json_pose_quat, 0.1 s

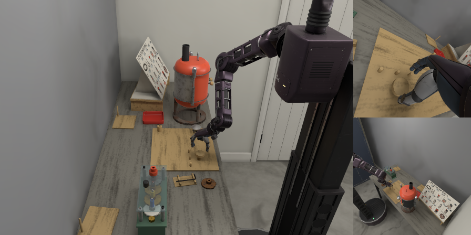R 339 -249 85, 0 0 -100, 84 -54 0, 62, tips 13 2 105, 20 76 106, 5 77 105, -8 34 56, -18 32 50. Base. Camera 552 928 983, -7 -85 -52, -100 6 3
{"arm": {"position": [0.339, -0.249, 0.085], "rotation": [0.001, -0.878, -0.478, 0.002], "gripper": 0.062, "thumb": [0.013, 0.002, 0.105], "index": [0.020, 0.076, 0.106], "middle": [0.005, 0.077, 0.105], "ring": [-0.008, 0.034, 0.056], "little": [-0.018, 0.032, 0.050]}, "base": [0.000, 0.000, 0.000]}

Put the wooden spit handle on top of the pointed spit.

{"arm": {"position": [0.339, -0.249, 0.082], "rotation": [0.002, -0.875, -0.484, 0.000], "index": [0.020, 0.076, 0.105], "little": [-0.018, 0.033, 0.050]}}
